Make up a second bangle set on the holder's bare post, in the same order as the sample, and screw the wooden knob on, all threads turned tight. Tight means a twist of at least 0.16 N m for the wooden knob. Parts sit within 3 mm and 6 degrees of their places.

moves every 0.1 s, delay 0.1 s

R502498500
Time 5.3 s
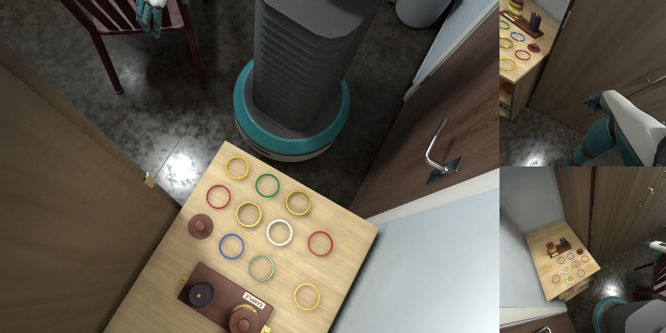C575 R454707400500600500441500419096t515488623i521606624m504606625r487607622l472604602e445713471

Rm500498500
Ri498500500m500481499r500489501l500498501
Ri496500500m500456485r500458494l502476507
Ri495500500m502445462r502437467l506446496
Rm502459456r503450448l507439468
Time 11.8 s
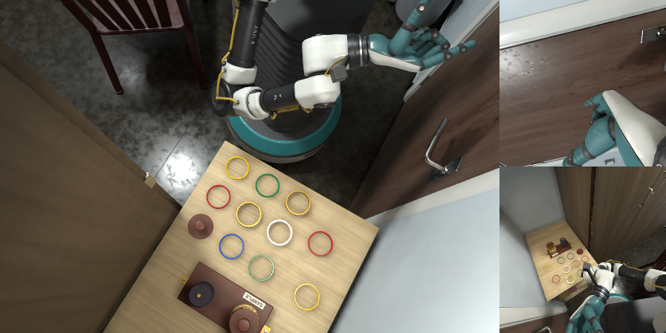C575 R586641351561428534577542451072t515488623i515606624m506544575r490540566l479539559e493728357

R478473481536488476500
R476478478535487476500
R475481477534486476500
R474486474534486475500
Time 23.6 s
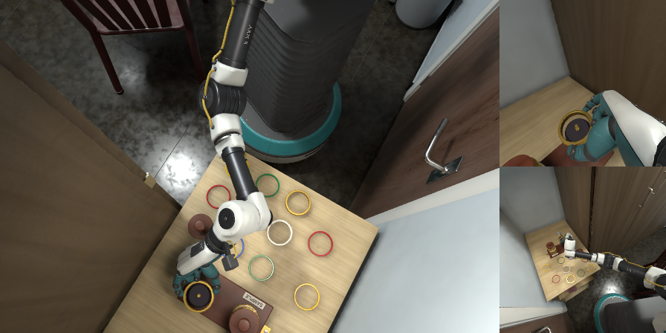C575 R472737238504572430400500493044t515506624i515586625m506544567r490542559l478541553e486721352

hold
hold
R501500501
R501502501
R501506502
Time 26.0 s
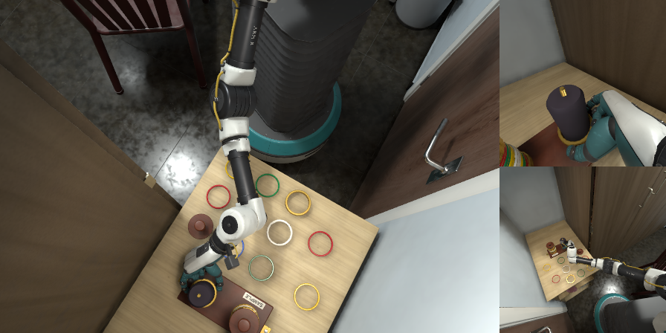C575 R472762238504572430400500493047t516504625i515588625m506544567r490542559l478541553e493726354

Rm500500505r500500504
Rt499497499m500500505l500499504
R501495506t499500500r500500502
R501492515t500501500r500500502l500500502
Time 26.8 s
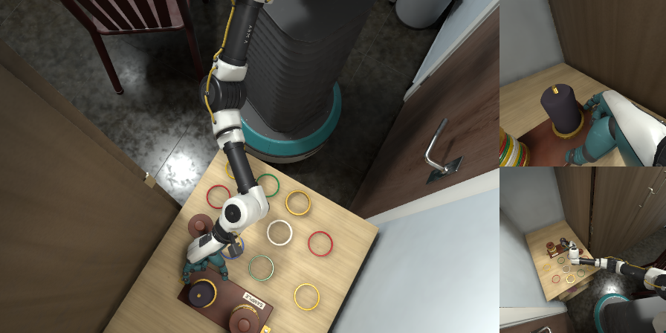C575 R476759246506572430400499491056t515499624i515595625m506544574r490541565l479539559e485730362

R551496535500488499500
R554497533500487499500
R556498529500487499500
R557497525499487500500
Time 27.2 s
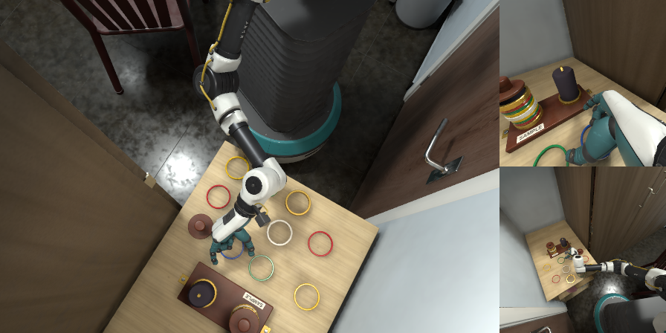C575 R494758259517571432403500476055t515499624i515594625m506544574r490540566l479539559e482736372

R559497519500487500500
R561497513500487500500
R561497508500487499500
R562497505499487499500
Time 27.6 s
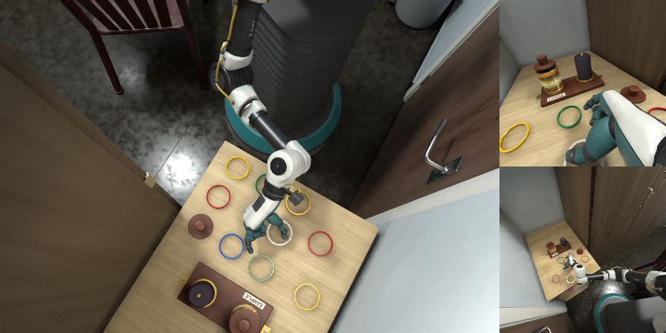C575 R517758267528571435408500460055t515499624i515594625m506544574r490540566l479539559e493744379

R559498503499488499500
R556499502499489500500
R545503502500491500500
R531507502
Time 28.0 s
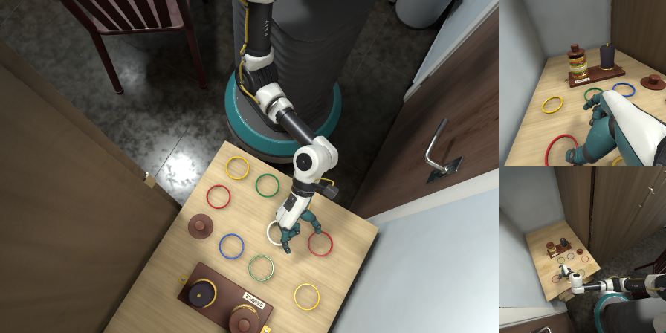C575 R540758268538570440416500446055t515499624i515594625m506544574r490540566l479539559e510747381

R516508501
R506505501499499499500
hold
hold
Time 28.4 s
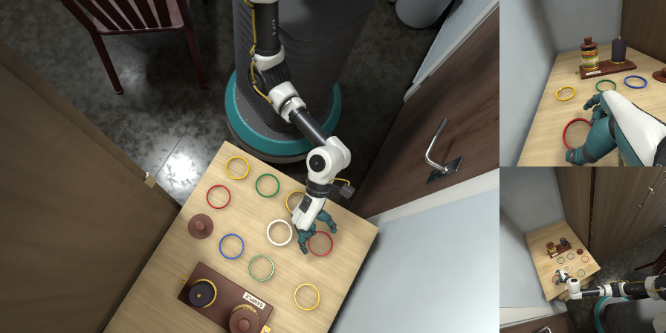C575 R549761268541570442418500442055t515499624i515594625m506544574r490540566l479539559e517747382

R500497501500500500500
hold
hold
R501506501t500502500i500498500
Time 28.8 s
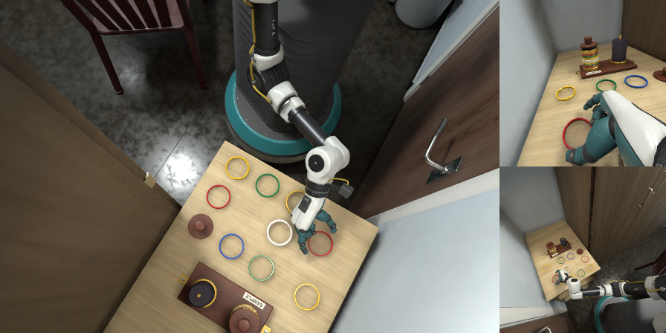C575 R548761268541570442419500442055t515499624i515594625m506544574r490540566l479539559e517747382

R501513501t500506501i500494501m500500499r500500499l500500499
R501514502t500504500i500497500m500500501r500500501l500500501
R500509502t500505500i500495500m500500499r500500499l500500499
R500504501t500499500i500501500m500500501r500500501l500500501
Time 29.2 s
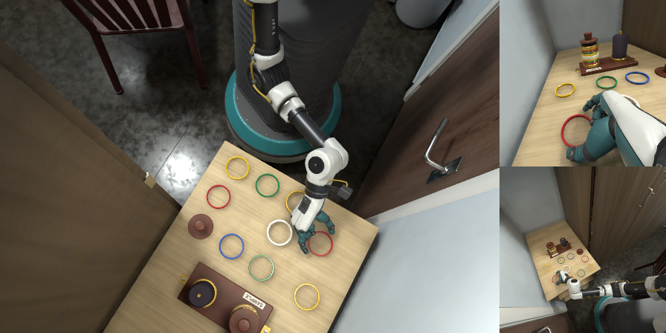C575 R549765268541570442418500442049t515503625i515590626m506544574r490540565l479539559e517748382

R500501501t500499500i500501500
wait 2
Rt499499500
hold
Rt499510500i500490500
Rt500504500i500496500m500500499r500500499l500500499
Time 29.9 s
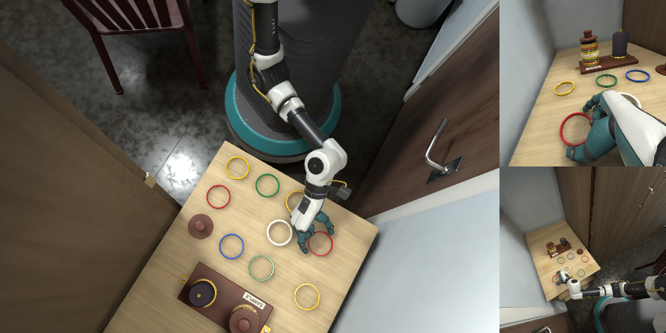C575 R549766268541570442419500442049t516503625i515590625m506543574r490540566l478539560e517748383

Rt500506500i500495500m500500497r500500497l501500497
Rt499505500i500495500
Rm500500497r500500497l501500497
Rt499505500m500500497r500500497l500500497
R500497501i500495500m500500497r500500497
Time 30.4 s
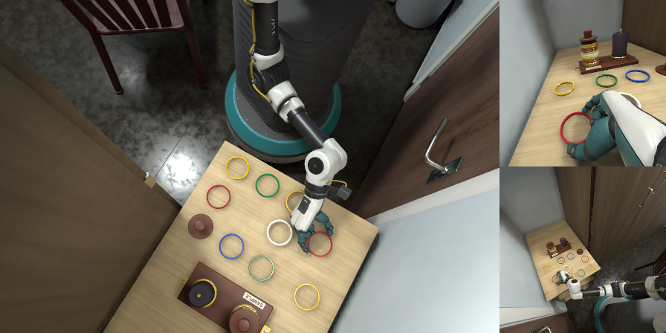C575 R549766268541570442419500442042t516508625i515585626m506544571r490540563l479539557e517748383

R500493501t499506500m500500497l500501498
R497485500m500500497r500501498
R492475498500501500500
R481470493499504500500
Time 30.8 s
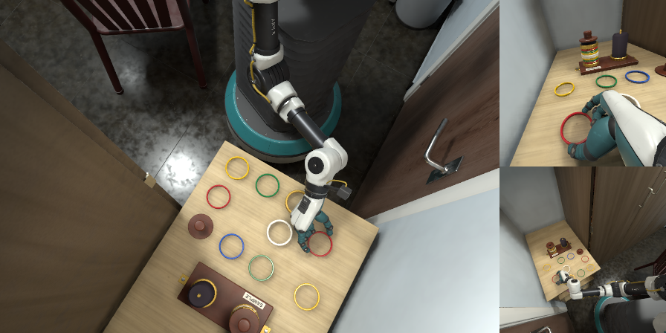C575 R548765268541570442418500442041t515508625i515585626m506544567r490540560l479540554e516748382

R467471488500507500500
R457473484500510500500
R452473482500511500500
R452474482500511500500t501505500r500501499l500500499
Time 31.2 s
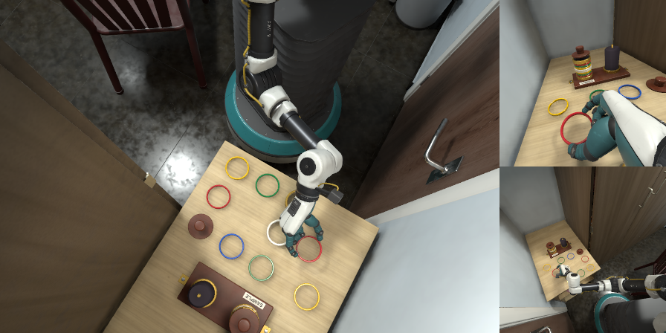C575 R537754264537570439414500449041t515508625i515585626m506544566r490541559l479540554e509745376

R452474482500510501500
R453474482500510501500
R453474482500511501500
R452474482500511500500
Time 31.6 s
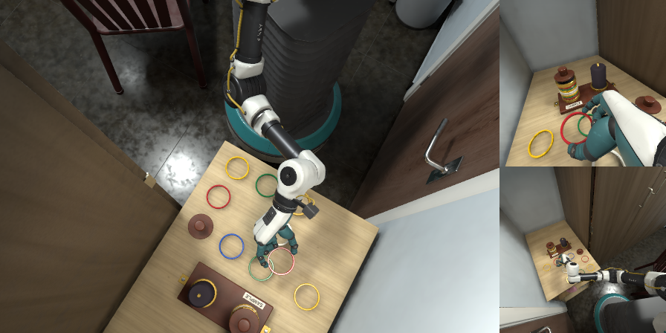C575 R518745256528570435408500461041t515508625i515585626m506544566r490542559l478540553e498739368

R452475483500511500500
R452476483500511500500
R451479482500511501500
R450483481499511501500
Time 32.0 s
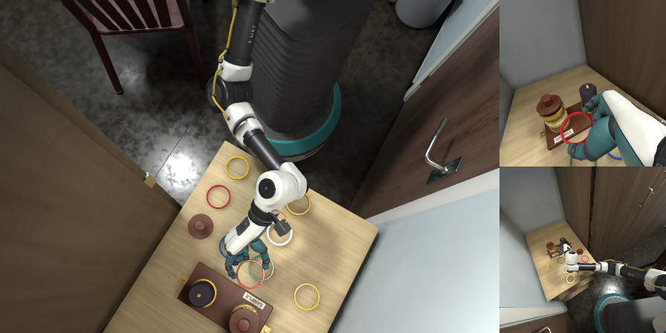C575 R499736249518570431403500474041t515508625i515585626m506544566r490542559l478540553e489730360

R449488481499511500500
R452494482500510500500
R459502485500508500500
R471507490500506501500
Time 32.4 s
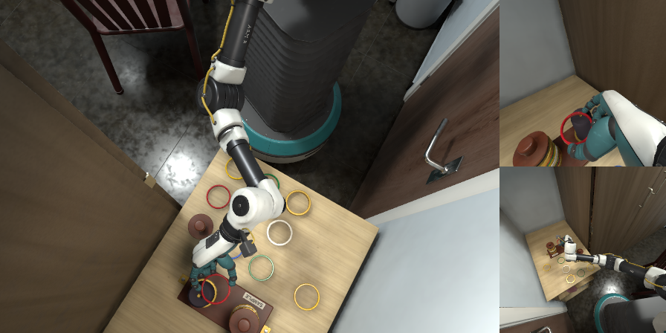C575 R482732242510570429401500487041t515508625i515585626m506544566r490542559l478540553e485722354

R485511496
R495508500
R500504502
hold
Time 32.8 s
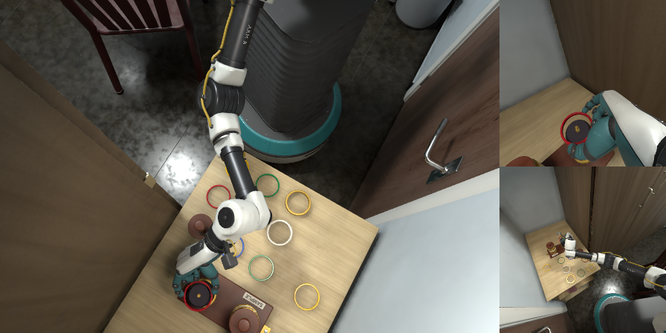C575 R472736238504570429400500493041t515508625i515585626m506544566r490542559l478540553e485721352

hold
hold
R501500501
R502503501
R502507502
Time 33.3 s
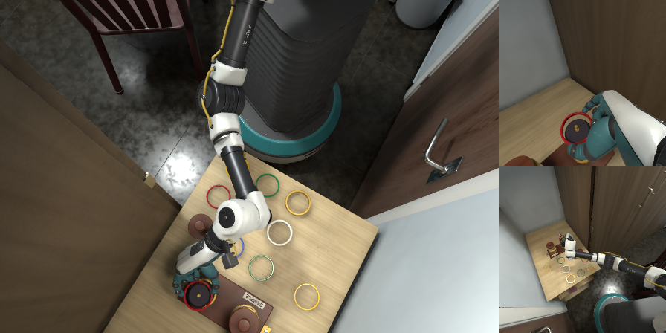C575 R472737238504570429400499493041t515508625i515585626m506544566r490542559l478540553e485721352

R501512502
R500521502
R500529502t502505500
R500535502
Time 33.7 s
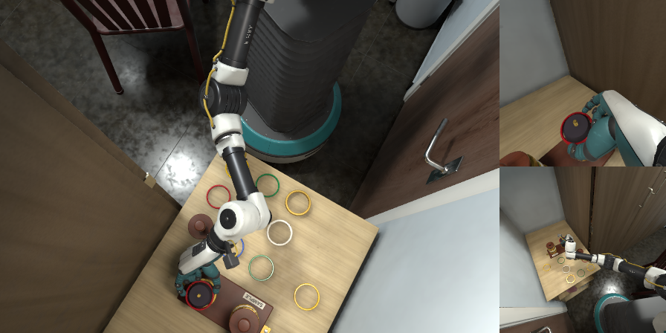C575 R472741238504570429400499493041t515508625i515585626m506544566r490542559l478540553e487722353

R501536502
R501528502
R501519502
R500508502
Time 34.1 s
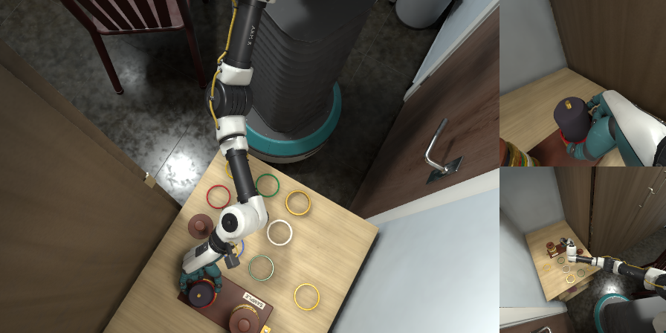C575 R472756238504570429400499493041t517508625i515585626m506544566r490542559l478540553e491726355

Rt499505500
hold
hold
R500498501t500504500i500496500
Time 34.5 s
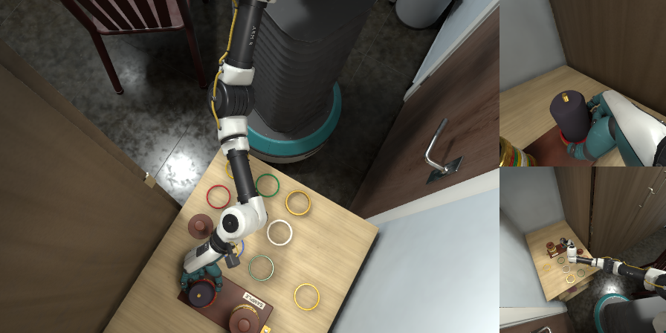C575 R472759238504570429400499493041t516508625i515585626m506544566r490542559l478540553e491726355

Rt500501500i500499500
Rt500499500i500501500
Rt500497500i500503500
Rt500495500i500505500
Rt500491500i500509500m500500504r500499503l500500502
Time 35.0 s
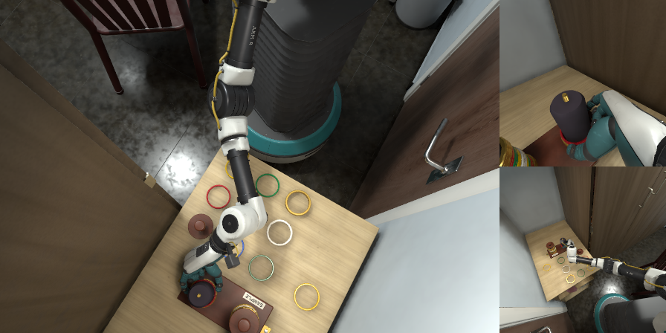C575 R472759238504570429400499493044t516506625i515587625m506544566r490542559l478540553e491726355

Rt499494500i500506500m500500506r500498503l500500503
Rm500500506r500498504l500500503
R500497503m500500504r500499503l500500503
R500494511
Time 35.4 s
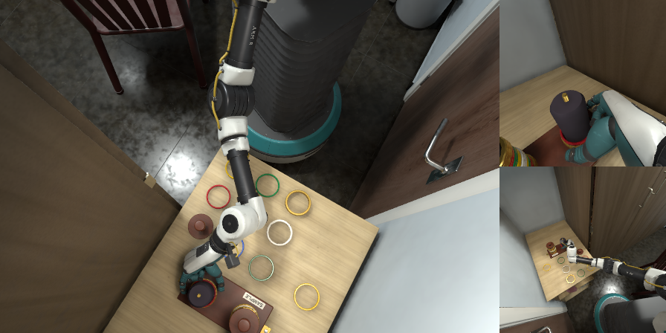C575 R472759238504570429400499493055t515499625i515594626m506543572r490540562l478540556e491726355

R501490521r500500502l500500502
R508490534500499500500r500501502l501499502
R516491543500497499500
R525496549501496499500
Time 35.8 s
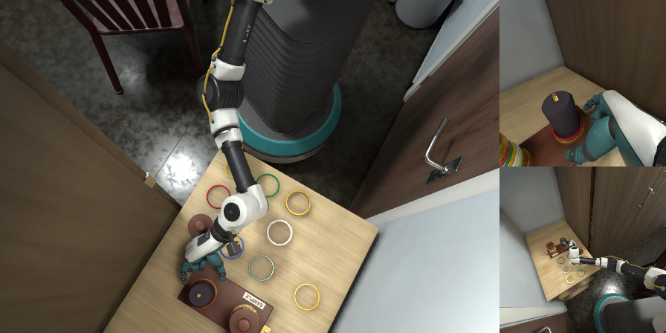C575 R474756246505570429400499493055t515499625i515594626m506543574r490540565l479539559e484728360

R529497550501495500500
R533500551501495500500
R533500551501495500500
R533500551501495500500
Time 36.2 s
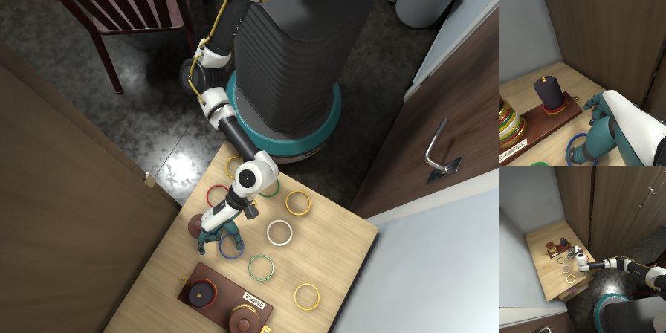C575 R485756265509571430401500486055t515499625i515594626m506543574r490540566l479539559e473732373

R532500551501495500500
R532500551501495500500
R532500550501496500500
R533500550501496500500
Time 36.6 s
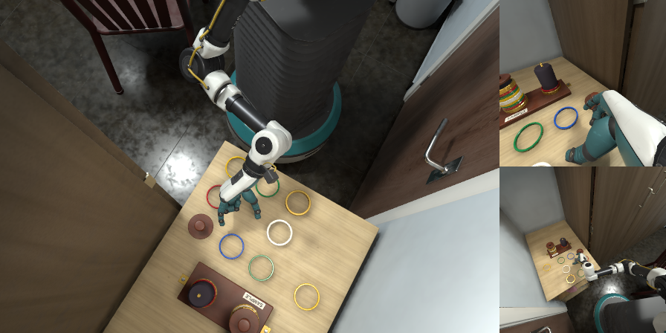C575 R497756285514572432402500480055t515499625i515594626m506543574r490540566l479539559e471737386

R534500550501495500500
R531501547501495500500
R527503541501496500500
R520507530
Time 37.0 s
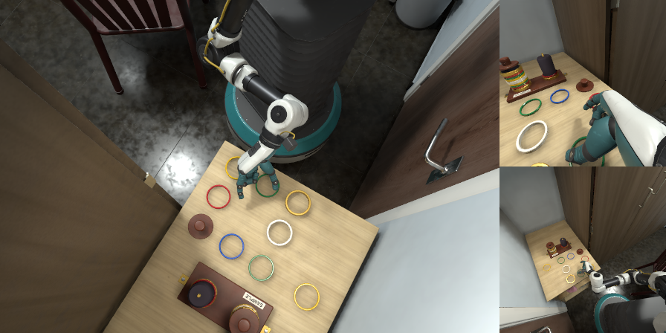C575 R509757303517573433403500475055t515499625i515594626m506543574r490540566l479539559e481747402

R514511519
R507509508500499500500
hold
hold
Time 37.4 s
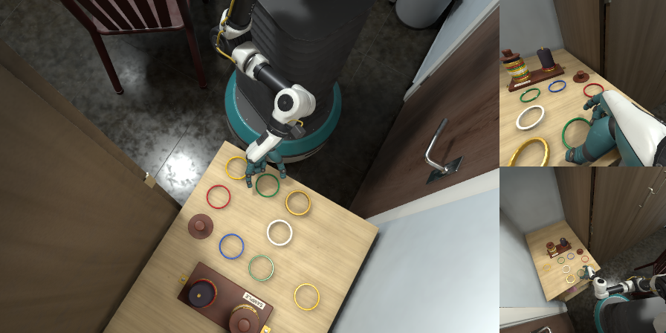C575 R514761310519573434404500473055t515499625i515594626m506543574r490540566l479539559e490750413

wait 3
R501499501
R501500500
hold
hold
